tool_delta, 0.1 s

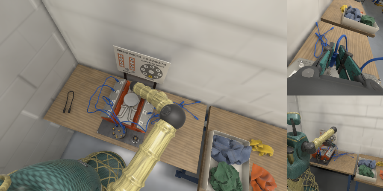R 175 1067 424, 77 58 -25, -31 1 -95, 15. Base. Camera 1303, 6 91 40, 100 -6 0

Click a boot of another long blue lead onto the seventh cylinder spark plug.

R495500502501501499485 B500500500
